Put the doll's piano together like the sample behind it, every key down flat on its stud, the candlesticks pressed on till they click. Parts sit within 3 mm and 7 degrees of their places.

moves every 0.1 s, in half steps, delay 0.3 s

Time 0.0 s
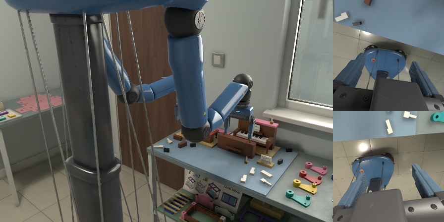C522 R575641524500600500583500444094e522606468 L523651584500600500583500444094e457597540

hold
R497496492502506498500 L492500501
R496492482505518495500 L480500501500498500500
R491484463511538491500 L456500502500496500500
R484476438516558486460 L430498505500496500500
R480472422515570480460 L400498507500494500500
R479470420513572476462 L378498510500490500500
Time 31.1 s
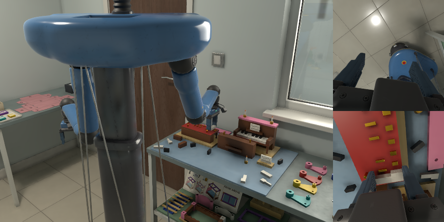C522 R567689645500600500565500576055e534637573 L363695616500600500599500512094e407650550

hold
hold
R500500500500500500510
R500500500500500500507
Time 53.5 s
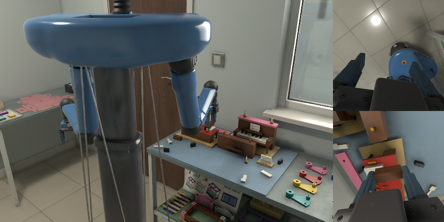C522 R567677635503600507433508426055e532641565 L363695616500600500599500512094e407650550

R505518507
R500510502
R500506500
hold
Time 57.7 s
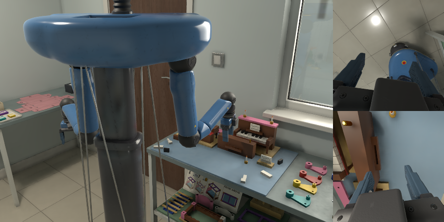C522 R583683589508599508449511415065e520650534 L363695616500600500599500512094e407650550

R524534374491490509500
R523534386493492507500
R520534405496492503500
R516534423498494500500
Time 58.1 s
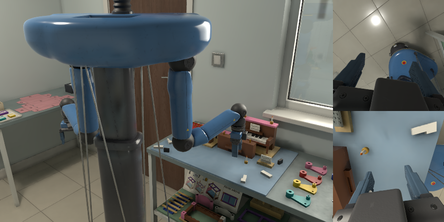C522 R588690560502600503455503411065e515650530 L363695616500600500599500512094e407650550

R513534444498496500500
R510532466
R506528483498498500500
R503520494
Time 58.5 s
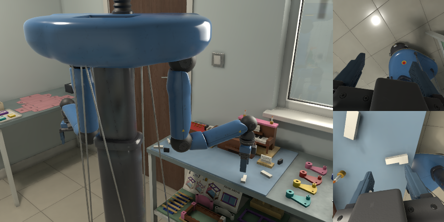C522 R592697541500600501460501409065e513650529 L363695616500600500599500512094e407650550

R502512498
R500504500
hold
hold
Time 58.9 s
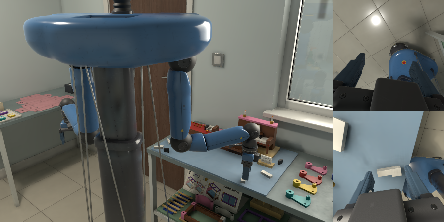C522 R593702537500600500461500408065e514650529 L363695616500600500599500512094e407650550

R500504500
R500510500
R500518500
R500524500
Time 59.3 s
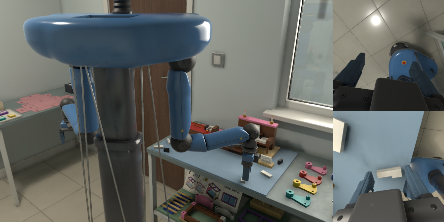C522 R593703537500600500461500408065e514650529 L363695616500600500599500512094e407650550

R498520500
R500512500
hold
hold
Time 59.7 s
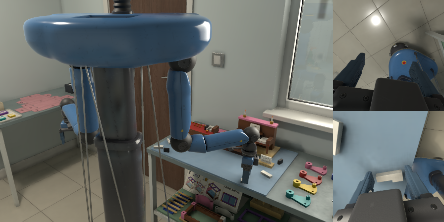C522 R593707537500600500461500408065e513650529 L363695616500600500599500512094e407650550

R500500500500500500483
hold
hold
hold
R500500500
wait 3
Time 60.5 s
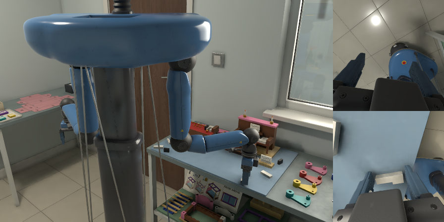C522 R593708537500600500461500408064e513650529 L363695616500600500599500512094e407650550

hold
hold
R497490508500494500500
R494478519500486500500
R489466536500476500500
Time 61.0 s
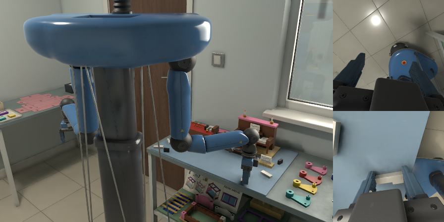C522 R593708538500600500461500408055e513650529 L363695616500600500599500512094e407650550

R483456553500464500500
R477454574500448500500
R472456590500436500500
R467460605502426500500
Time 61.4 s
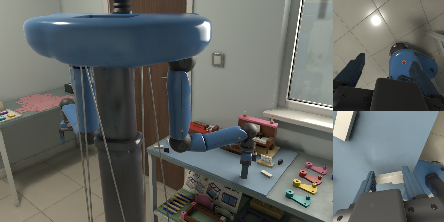C522 R590701545500600500478500402055e512650529 L363695616500600500599500512094e407650550

R465462618502418500500
R464464624503412496500
R462464626507412491500
R464464626507412491500
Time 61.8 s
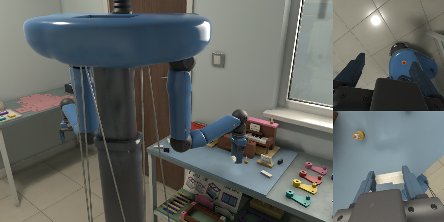C522 R584692567501600500532499405055e515650530 L363695616500600500599500512094e407650550

R464464626507412491500
R462462628507414491500
R462464628505414491500
R462466626501412492500
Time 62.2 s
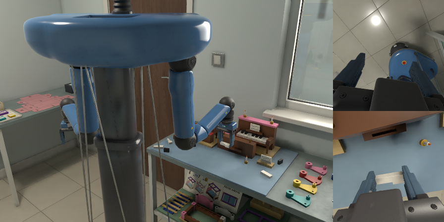C522 R576684595507600506584498446055e520650536 L363695616500600500599500512094e407650550

R462470624497412492500
R462484622492414497500
R463502616486418502500
R467514601484426504500
